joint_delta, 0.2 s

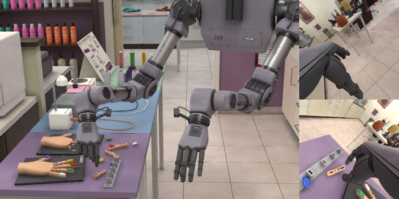R joints 20 22 82 45 -70 -40, 576 -361 59, 6 2 -100, 82 57 6, 14, tips 15 26 125, 22 67 126, 5 43 74, -11 40 66, -27 38 60. L joints 33 -17 73 159 63 -168, 675 17 138, 14 -4 -99, -99 -11 -14, 96, tips 15 12 123, 26 -105 124, 5 -106 125, -16 -106 122, -40 -102 103. Torso joints 498. Base. Camera 1807 446 739, -86 -41 -30, -42 91 -2

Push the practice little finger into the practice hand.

R551512426598423292501t500500500i500500500m500500499r500500500l500500500 L501500500500500500500i500500500m500500500 B500500500
